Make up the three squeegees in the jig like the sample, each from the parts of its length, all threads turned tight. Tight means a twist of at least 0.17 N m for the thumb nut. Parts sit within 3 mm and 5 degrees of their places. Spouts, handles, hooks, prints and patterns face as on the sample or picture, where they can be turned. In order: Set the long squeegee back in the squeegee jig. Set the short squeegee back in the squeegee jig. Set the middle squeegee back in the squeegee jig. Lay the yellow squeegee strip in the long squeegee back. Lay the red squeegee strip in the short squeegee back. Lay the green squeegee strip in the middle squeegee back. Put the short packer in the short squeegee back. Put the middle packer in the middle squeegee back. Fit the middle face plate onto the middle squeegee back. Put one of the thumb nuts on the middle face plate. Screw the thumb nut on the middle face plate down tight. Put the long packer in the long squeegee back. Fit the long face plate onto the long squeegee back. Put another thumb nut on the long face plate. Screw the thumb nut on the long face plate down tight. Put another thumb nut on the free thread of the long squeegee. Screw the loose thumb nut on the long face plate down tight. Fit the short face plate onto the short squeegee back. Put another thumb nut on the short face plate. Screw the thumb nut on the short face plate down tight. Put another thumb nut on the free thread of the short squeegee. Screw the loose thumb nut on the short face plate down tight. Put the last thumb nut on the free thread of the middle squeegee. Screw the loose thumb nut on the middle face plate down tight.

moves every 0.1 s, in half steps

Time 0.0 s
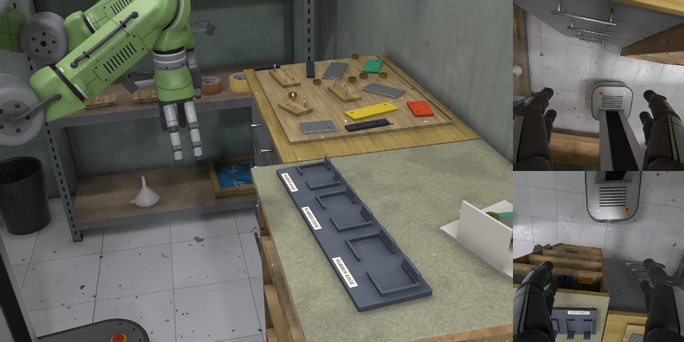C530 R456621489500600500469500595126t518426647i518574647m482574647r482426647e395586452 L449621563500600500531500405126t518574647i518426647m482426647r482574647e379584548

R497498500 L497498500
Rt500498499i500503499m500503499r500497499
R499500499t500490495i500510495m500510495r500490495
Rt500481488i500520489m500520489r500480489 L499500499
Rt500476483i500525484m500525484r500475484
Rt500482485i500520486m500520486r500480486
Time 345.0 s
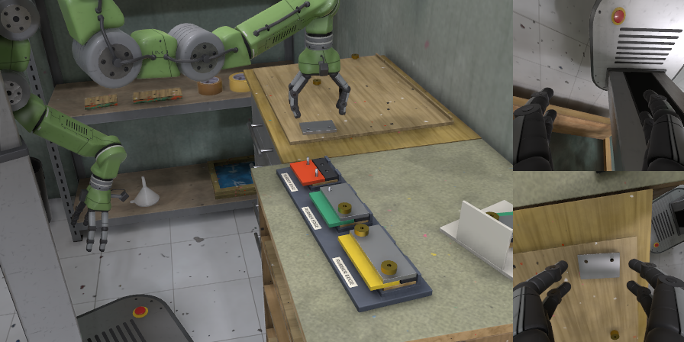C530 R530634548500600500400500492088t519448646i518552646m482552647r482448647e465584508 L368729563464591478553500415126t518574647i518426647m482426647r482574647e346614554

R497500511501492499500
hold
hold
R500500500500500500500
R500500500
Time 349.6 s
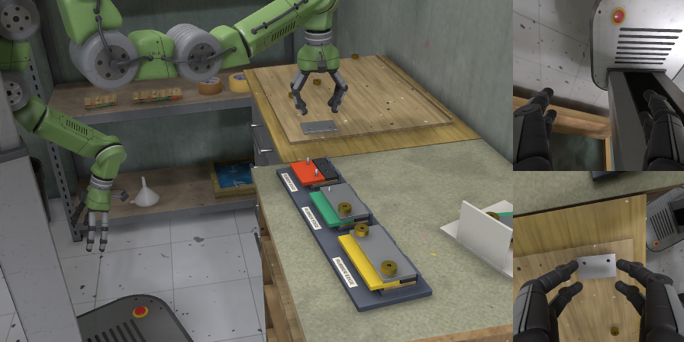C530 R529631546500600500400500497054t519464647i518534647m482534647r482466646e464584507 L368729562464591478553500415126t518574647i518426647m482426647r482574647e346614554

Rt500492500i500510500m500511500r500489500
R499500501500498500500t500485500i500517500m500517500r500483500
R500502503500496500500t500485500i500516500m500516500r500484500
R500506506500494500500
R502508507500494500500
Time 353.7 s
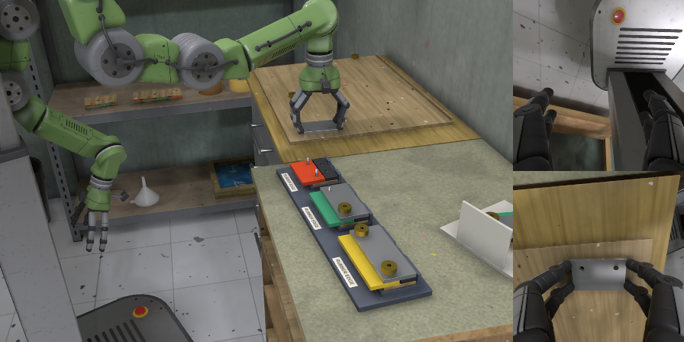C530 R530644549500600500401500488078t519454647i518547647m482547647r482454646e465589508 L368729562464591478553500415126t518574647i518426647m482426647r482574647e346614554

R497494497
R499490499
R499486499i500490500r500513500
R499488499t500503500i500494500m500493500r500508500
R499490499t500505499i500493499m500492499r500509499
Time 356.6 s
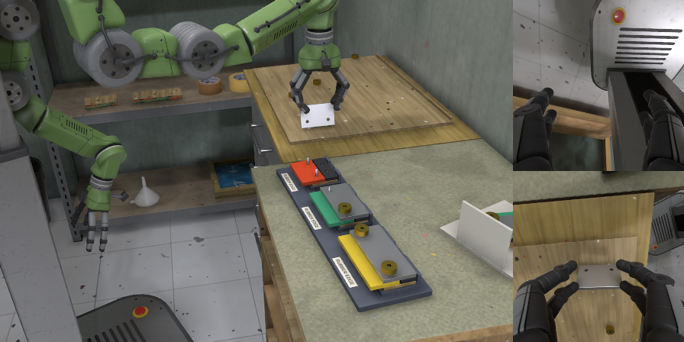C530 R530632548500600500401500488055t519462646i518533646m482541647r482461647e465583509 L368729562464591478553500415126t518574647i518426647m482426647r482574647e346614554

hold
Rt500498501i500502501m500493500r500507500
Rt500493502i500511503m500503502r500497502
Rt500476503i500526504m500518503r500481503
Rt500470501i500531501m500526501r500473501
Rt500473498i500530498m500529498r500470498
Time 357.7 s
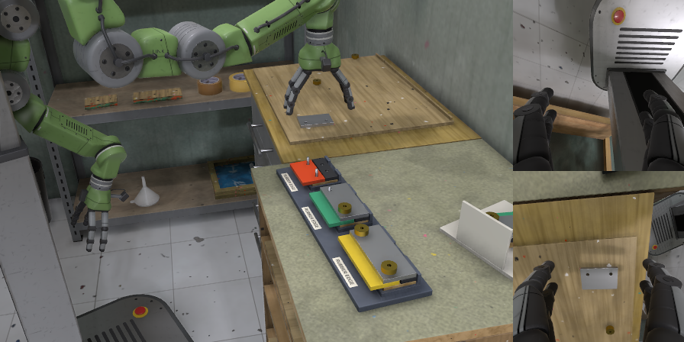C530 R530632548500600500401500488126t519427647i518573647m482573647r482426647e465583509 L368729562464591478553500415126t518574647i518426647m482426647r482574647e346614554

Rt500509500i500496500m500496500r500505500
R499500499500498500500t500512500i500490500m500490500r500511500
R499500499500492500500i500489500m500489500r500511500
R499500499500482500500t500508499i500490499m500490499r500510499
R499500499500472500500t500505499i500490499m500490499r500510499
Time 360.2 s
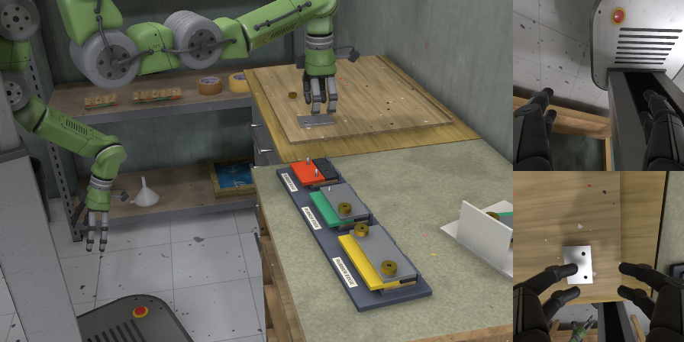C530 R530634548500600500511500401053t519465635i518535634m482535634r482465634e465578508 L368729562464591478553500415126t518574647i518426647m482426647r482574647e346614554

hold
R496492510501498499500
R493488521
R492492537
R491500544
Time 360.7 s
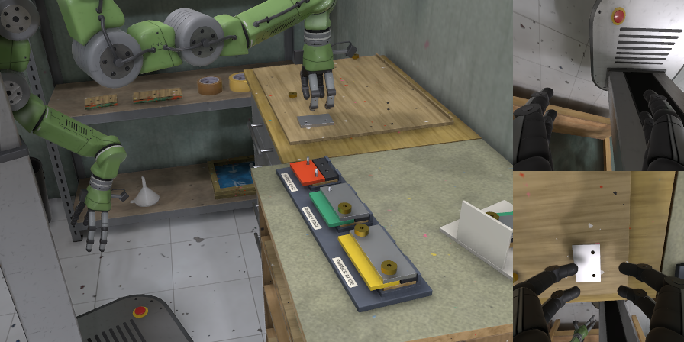C530 R529633554501600500512500401053t519465635i518535634m482535634r482465634e465577510 L368729562464591478553500415126t518574647i518426647m482426647r482574647e346614554

R492506537
R495506523
R497502509
hold
hold
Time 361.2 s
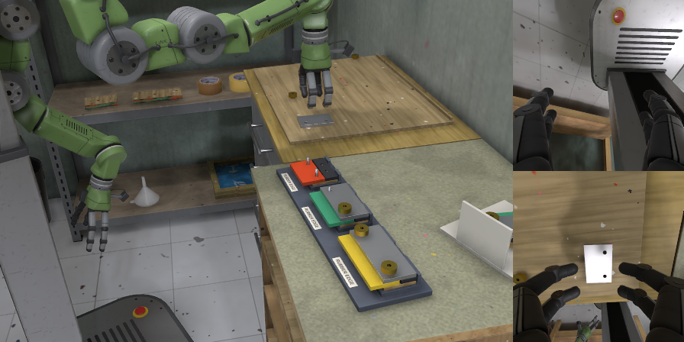C530 R529634558501600500512500401053t519465635i518535634m482535634r482465634e466577513 L368729562464591478553500415126t518574647i518426647m482426647r482574647e346614554

R499504499
R497510500
R497520500
R499528499
R499532499
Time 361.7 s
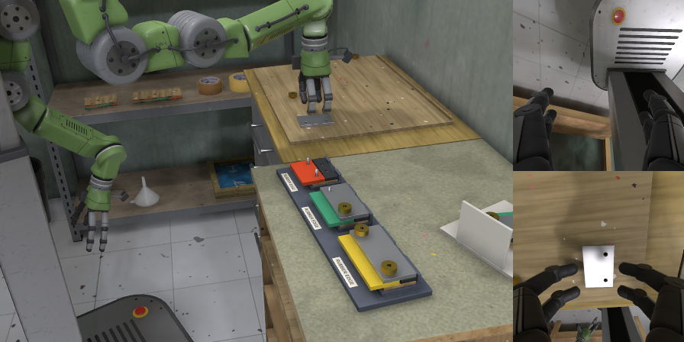C530 R528639558500600500512500401053t519465635i518535634m482535634r482465634e466579513 L368729562464591478553500415126t518574647i518426647m482426647r482574647e346614554

R499532499
R499534499
R499530499
R499522499
R499514499
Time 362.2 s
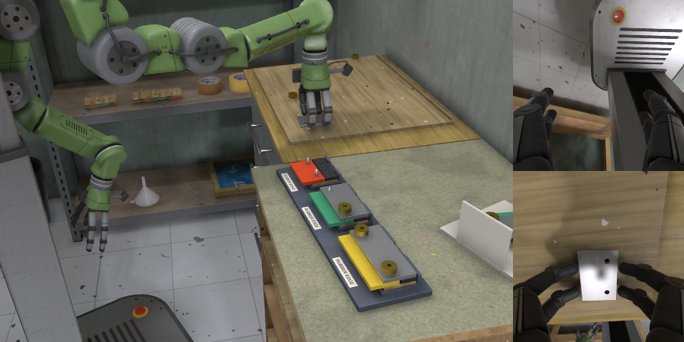C530 R528647558500600500512500401053t519465635i518535634m482535634r482465634e466582513 L368729562464591478553500415126t518574647i518426647m482426647r482574647e346614554

R500506500
hold
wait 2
R499502499t500506496i500494496m500494496r500506496
R499504499t500511496i500489496m500489496r500511496
R499504499t500505498i500492498m500497499r500512497
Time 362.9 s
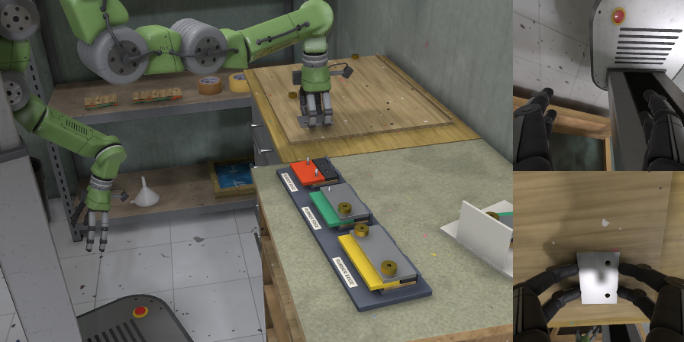C530 R529648558501600500512500401050t519467633i518533633m482533633r482467633e466583513 L368729562464591478553500415126t518574647i518426647m482426647r482574647e346614554

R499502499t500501500i500496500m500496500r500503500
Rt500504499i500490498m500490498r500508499
Rt500508498i500485496m500484496r500512497
Rr500513496
Rm500486496
Rr500514496
R497502497
R497500497
hold
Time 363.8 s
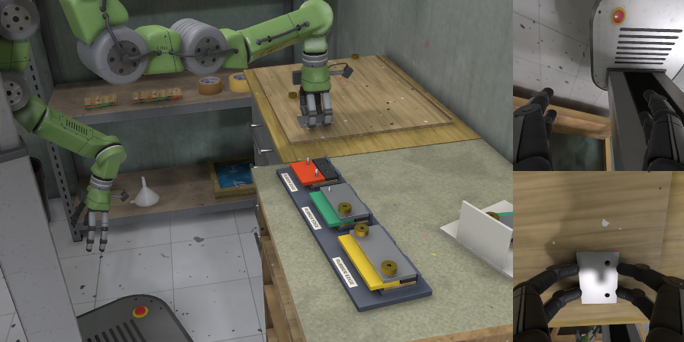C530 R529647558501600500512500401047t519468633i518531632m482532633r482468633e466583513 L368729562464591478553500415126t518574647i518426647m482426647r482574647e346614554

R499500499
R497502497t500505498i500492498m500492498r500508498
R497502497t500503499i500496499m500496499r500505499
R497498497t500502500i500498500m500497500r500503500
R499492499
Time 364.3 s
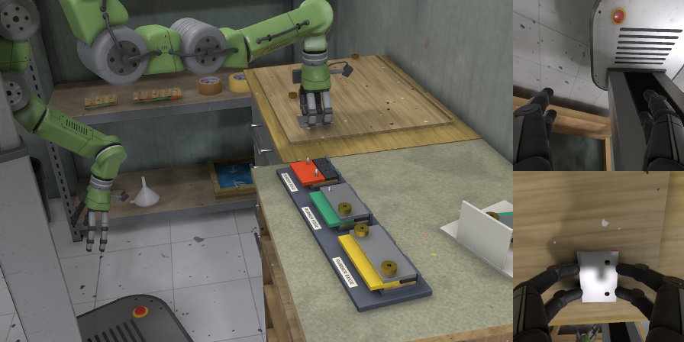C530 R529647558500600500512500401046t519469633i518531633m482531633r482469633e466582513 L368729563464591478553500415126t518574647i518426647m482426647r482574647e346614554

R499488499
R499484499i500496499r500503499
R497484500t500503498i500494497m500495497r500505497
R497488500t500504497m500494497r500506497
R499494499t500505497i500493497m500493497r500507497
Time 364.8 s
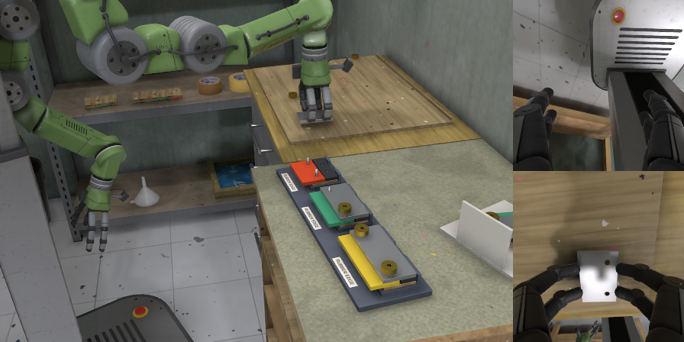C530 R528644558501600500512500401046t519469633i518531632m482531632r482469632e465581513 L368729562464591478553500415126t518574647i518426647m482426647r482574647e346614554

Ri500492497m500492497r500508497
Rt500506498i500491497m500491497r500509497
R499496499t500507497i500490496m500490496r500510496
R499488499i500489496m500489496r500511496
R499476499t500508497i500488496m500488496r500512496
R499460499
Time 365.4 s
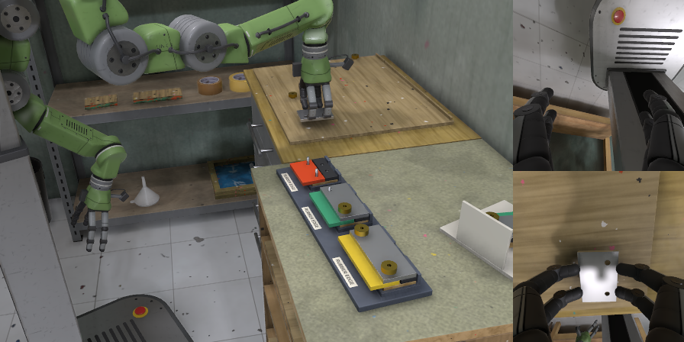C530 R529642558501600500512500401046t519469633i518531632m482531632r482469632e466580513 L368729562464591478553500415126t518574647i518426647m482426647r482574647e346614554

R497450497501502501500
R497450489500508503500
R495456473499514501500e495478487
R495466448500530500500e485490472 Le500500500
R494476422500548500500
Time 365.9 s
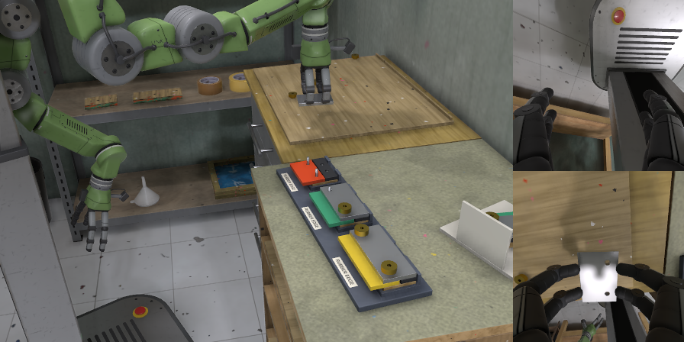C530 R528630553500600501500501400046t519469633i518531632m482531632r482469632e464576510 L368729563464591478553500415126t518574647i518426647m482426647r482574647e346614554

R492486396499564501500
R493486377499574501500
R490496366499580501500
R490502363499582501500
R490510369499582501500
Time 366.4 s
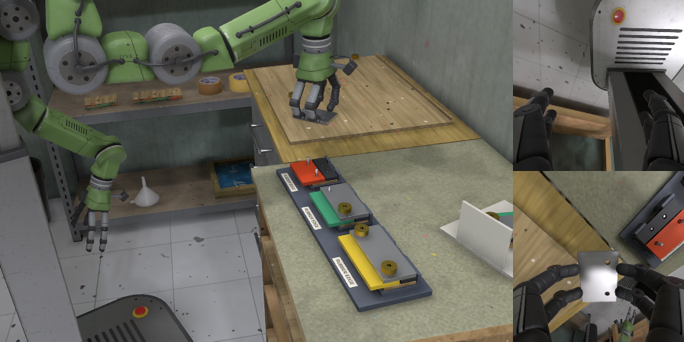C530 R526629522500600501440501420046t519469633i518531632m482531632r482469632e455581495 L368729562464591478553500415126t518574647i518426647m482426647r482574647e346614554

R491516373499580501500
R490522386499570501500
R491522403499558501500
R493518427497546500500
R496512449497532500500
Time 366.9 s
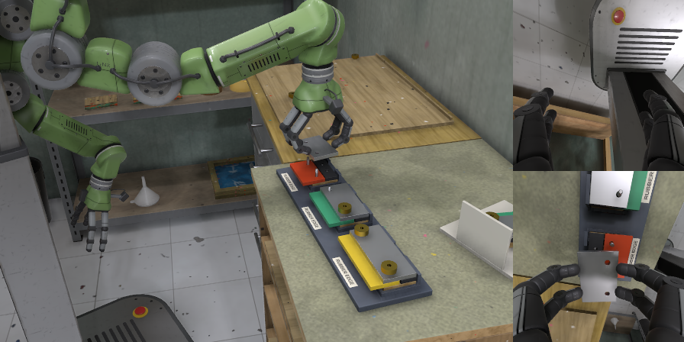C530 R524633495500600501406501466046t519469633i518531632m482531632r482469632e449586486 L368729562464591478553500415126t518574647i518426647m482426647r482574647e346614554

R498506470497518500500
R498502484499508501500
R498500496
hold
hold
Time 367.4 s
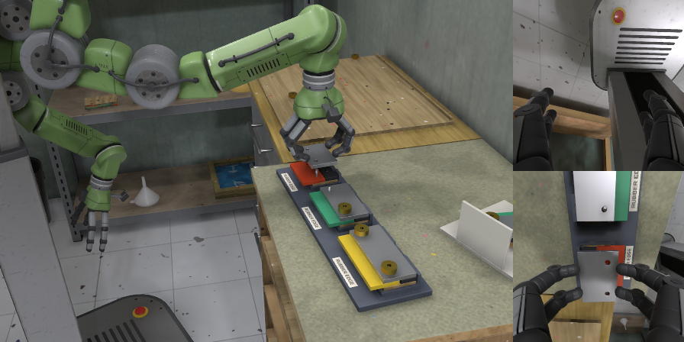C530 R524635491499600500403500474046t519469633i518531632m482531632r482469632e449587485 L368729562464591478553500415126t518574647i518426647m482426647r482574647e346614554

hold
hold
R499498501
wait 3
R500502500501502499500
R501506499
R500512500
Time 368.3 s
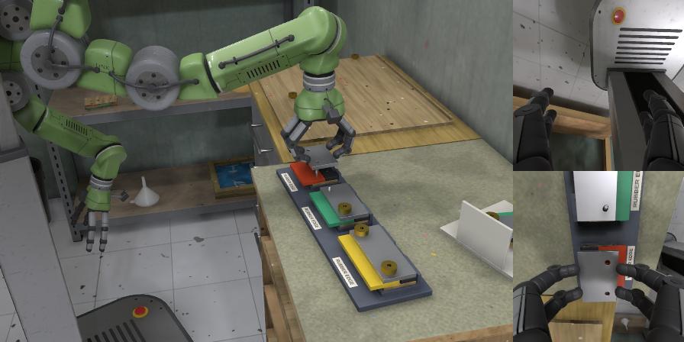C530 R524635491500600501403500475046t519469633i518531632m482531632r482469632e449588485 L368729562464591478553500415126t518574647i518426647m482426647r482574647e346614554

R499514499
R497514500
R499508499499500499500
R497504500
hold
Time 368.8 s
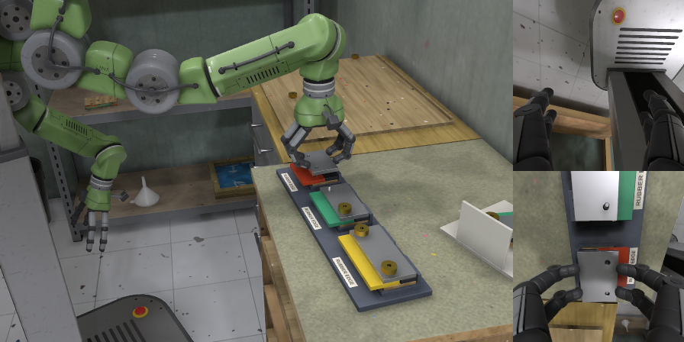C530 R524638491500600500403500475046t519469633i518531632m482531632r482469632e448589485 L368729562464591478553500415126t518574647i518426647m482426647r482574647e346614554

hold
hold
R500504500
R500510500
R499510501
R497508500
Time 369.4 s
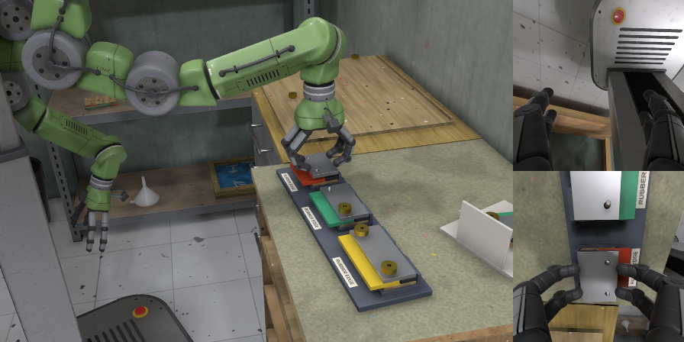C530 R524640491500600500403501475046t519469633i518531632m482531632r482469632e448590485 L368729562464591478553500415126t518574647i518426647m482426647r482574647e346614554

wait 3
Rt500504499i500494498m500493498r500506498
Rt500499500i500499500m500499500r500501500
R500496500t500499502i500501502m500501502r500499502
R500494500t500499502i500502503m500502503r500498503
R497494500t500497504i500503504m500503504r500497504
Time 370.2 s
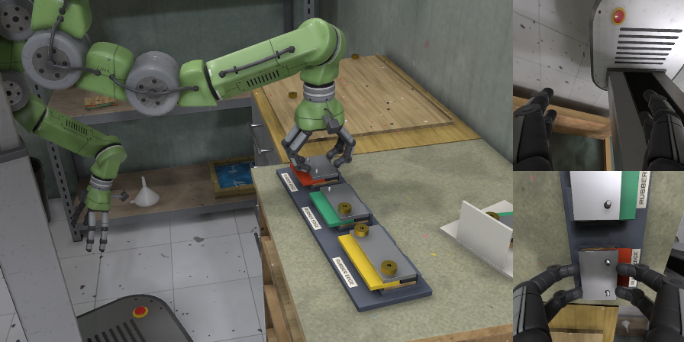C530 R525640491501600500403501475048t519468634i518532634m482532634r482469634e448590485 L368729562464591478553500415126t518574647i518426647m482426647r482574647e346614554

R497494500t500497502i500503502m500503502r500497502
R497490500i500503501m500503501r500497501
R499482501t500498500
R497472500
R499462499m500501500
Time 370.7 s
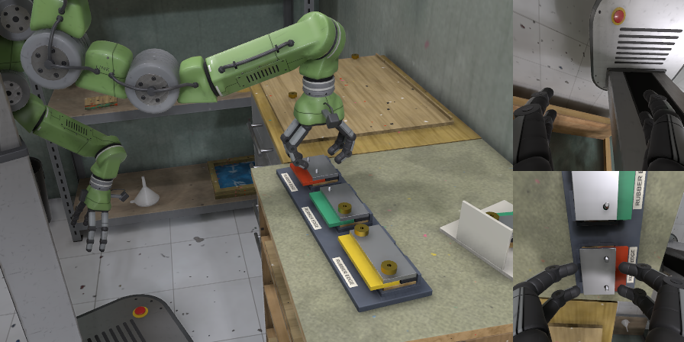C530 R524637491501600500403501475055t519464636i518535636m482535636r482465636e448589485 L368729562464591478553500415126t518574647i518426647m482426647r482574647e346614554

R499464499r500499500
R500472500
R499484501
hold
hold
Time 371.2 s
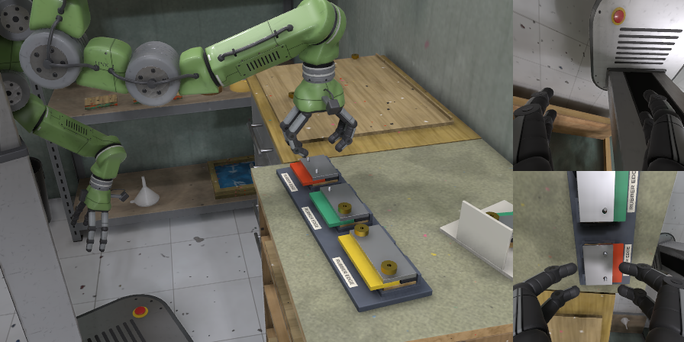C530 R524631491500600500403500475055t519464636i518535636m482536636r482464636e449586485 L368729562464591478553500415126t518574647i518426647m482426647r482574647e346614554

R499500499
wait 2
Rt500497502i500504502m500504502r500497502
Rt500481505i500520506m500520506r500481506
Rt500457502i500544504m500544504r500456504
Rt500447494i500555495m500555495r500444495
Rt500456487i500548487m500548487r500452487
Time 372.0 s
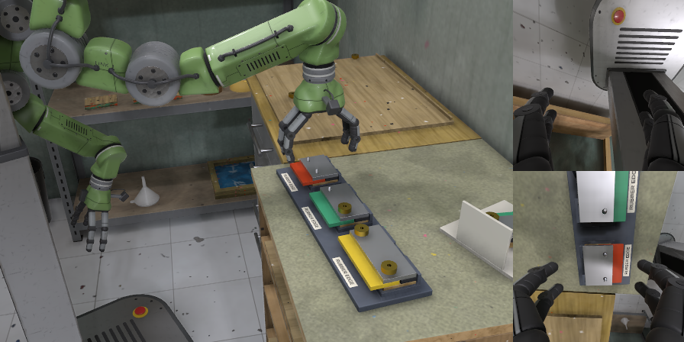C530 R524631491500600500403500475126t519426640i518573642m482574642r482426642e449586485 L368729562464591478553500415126t518574647i518426647m482426647r482574647e346614554

Rt500476489i500529487r500471487
Rt500488492i500513492m500513492
Rr500496497
Rt500497498
R499498501t500507506i500494504m500493504r500507504
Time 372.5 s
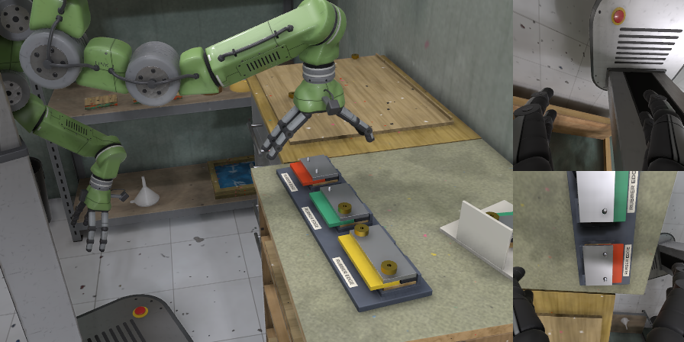C530 R524631491500600500403500475126t519399627i518602629m482603629r482398629e449586485 L368729562464591478553500415126t518574647i518426647m482426647r482574647e346614554

R499498504t500512510i500488508m500487508r500512507
R497498509i500487508m500487507r500512507
R498498517500498500500t500511508i500489507m500489506r500511507
R496496527500496500500t500512509i500491506m500490507r500510507
R495494537500496500500t500512507i500489507m500489507r500512508
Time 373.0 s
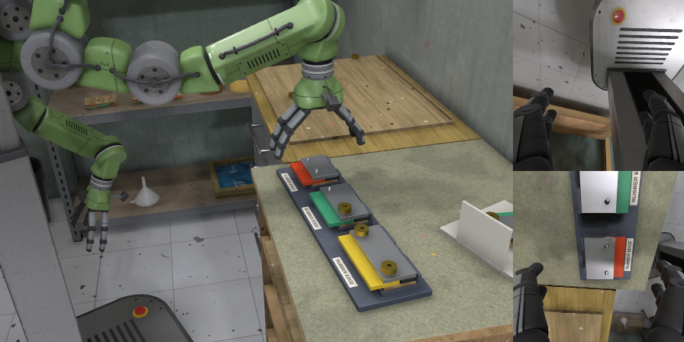C530 R524631495500600500404500473126t519417642i518586639m482586639r482414640e449585486 L368729562464591478553500415126t518574647i518426647m482426647r482574647e346614554

R494494544500496500500t500511507i500487508m500490507r500512508
R494494547500494500500t500510504i500487506m500488506r500513506
R494494547500494500500i500488504m500489504r500513503
R494494547500494500500t500506500i500489501m500489502r500513501
R494496547t500504500i500489501m500489501r500511500
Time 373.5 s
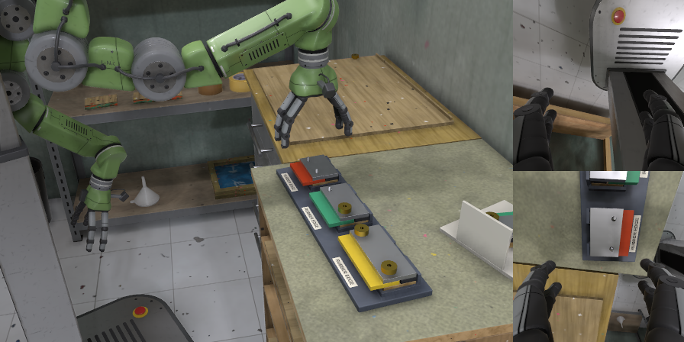C530 R523629508500600499405500469121t519430647i518568647m482569647r482434647e450585489 L368729562464591478553500415126t518574647i518426647m482426647r482574647e346614554

R494496547503496500500t500504500i500488500m500488500r500512500
R494494547503494500500t500505500i500488500m500488500r500512500
R494496547500494500500t500510500i500488500m500489500r500512500
R494496547500496500500t500510500i500488500m500488500r500512500
R494496547500496500500t500509500i500488500m500488500r500512500
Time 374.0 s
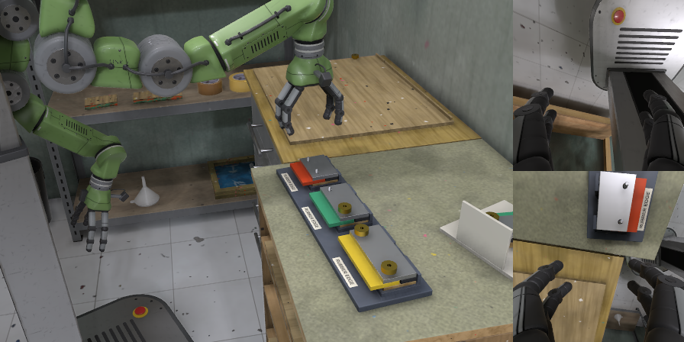C530 R522629520500600500406500465092t519442647i518550647m482551647r482451647e452585493 L368729562464591478553500415126t518574647i518426647m482426647r482574647e346614554

R494496547501494499500t500508500i500488500m500488500r500512500
R494496547501494499500t500508500i500488500m500488500r500512500
R494496547501494501500t500509500i500488500m500488500r500512500
R494496547t500510500i500488500m500488500r500512500
R494498547500496500500t500510500i500488500m500488500r500512500
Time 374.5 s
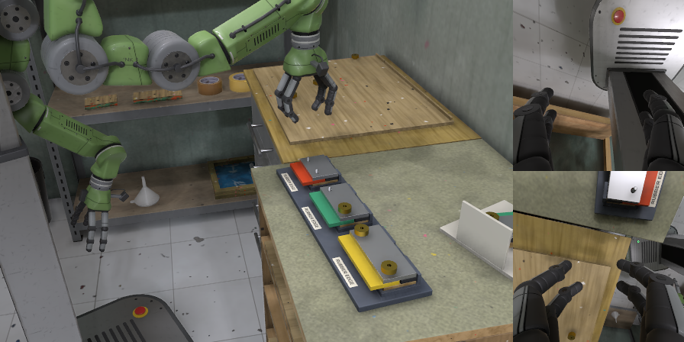C530 R521628532500600500408500461062t519455647i518533647m482534647r482469647e454584498 L368729562464591478553500415126t518574647i518426647m482426647r482574647e346614554

R494498547501494499500t500510500i500490500m500489500r500505500
R494498547501494499500t500511500i500495500m500495500r500505500
R493498545500496500500t500512500i500496500m500496500
R493498545500496500500t500512500m500498500
R494498547501494499500t500503499i500493499m500493499r500507499
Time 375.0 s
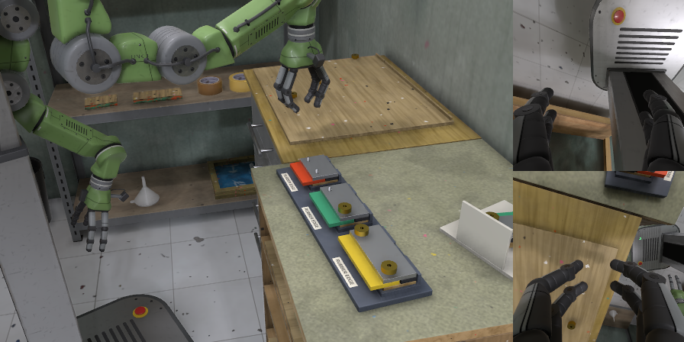C530 R519628545500600500410500456036t519472647i518525647m482525647r482475647e456583504 L368729562464591478553500415126t518574647i518426647m482426647r482574647e346614554

R494500547501494499500t500502500i500499500m500499500r500501500
R495500545500496500500t500503500i500501500e509492522
R495500545501496501500e509490522
R494500547503494500500e508492524
R494502544501494499500
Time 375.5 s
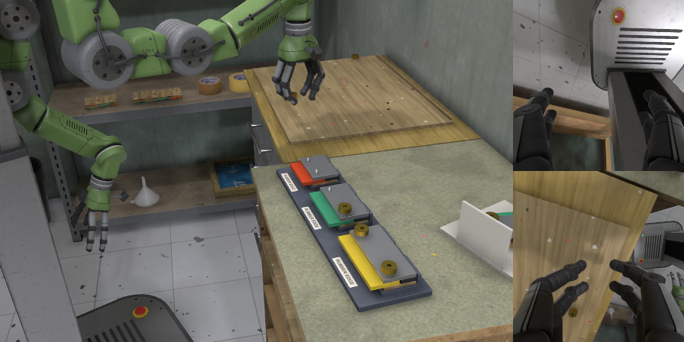C530 R519628557500600500412500452033t519476647i518524647m482524647r482476647e459582510 L368729562464591478553500415126t518574647i518426647m482426647r482574647e346614554

R493502545501494499500
R494502547
R494502547500496500500
R495502545500494500500
R494502547
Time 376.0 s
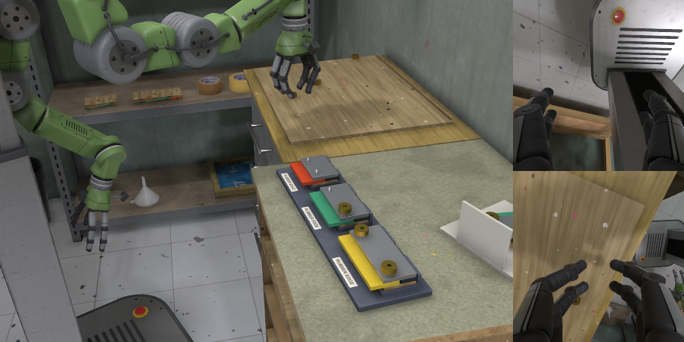C530 R518629570500600500415500448033t519476647i518525647m482524647r482476647e462580517 L368729562464591478553500415126t518574647i518426647m482426647r482574647e346614554

R495504545501496499500
R494504544501494499500
R494502544501494499500
R494502547501494499500
R494504547501496501500
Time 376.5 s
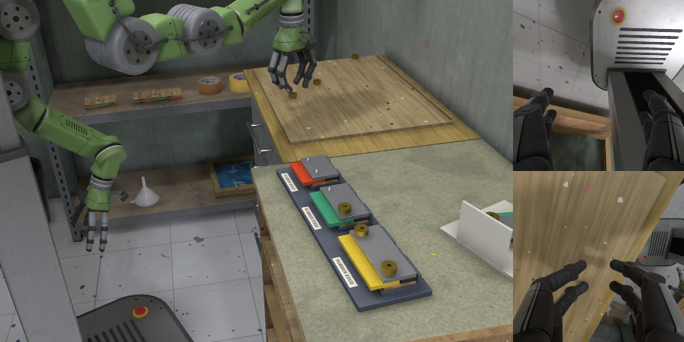C530 R516631582500600500417500444033t519476647i518525647m482524647r482476647e464578525 L368729562464591478553500415126t518574647i518426647m482426647r482574647e346614554

R494506547501496501500
R495506545501496499500
R494504544501494499500
R494504544501494499500
R495504543501496499500
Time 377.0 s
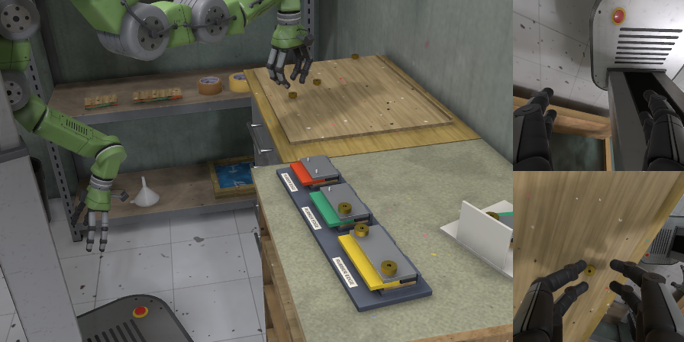C530 R515633594500600500420500441033t519476647i518525647m482524647r482476647e466574534 L368729563464591478553500415126t518574647i518426647m482426647r482574647e346614554

R495504540501496499500
R495504534501496501500
R496502527
R496500518501498499500
R499500510501498499500
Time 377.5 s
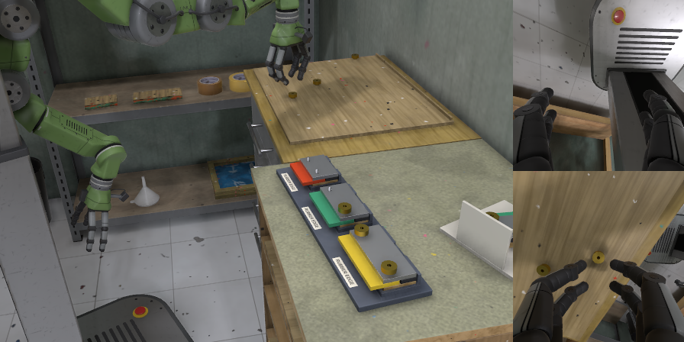C530 R515634602500600500421500439033t519476647i518525647m482524647r482476647e468570540 L368729563464591478553500415126t518574647i518426647m482426647r482574647e346614554

R497500503
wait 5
R500498497
hold
hold
R498498496
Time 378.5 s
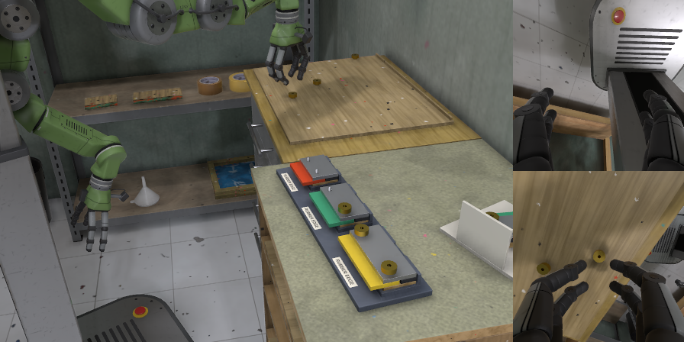C530 R515634602500600500421500438033t519476647i518525647m482524647r482476647e468570541 L368729563464591478553500415126t518574647i518426647m482426647r482574647e346614554

hold
R500500497
R498506496
R498512496
R498522496
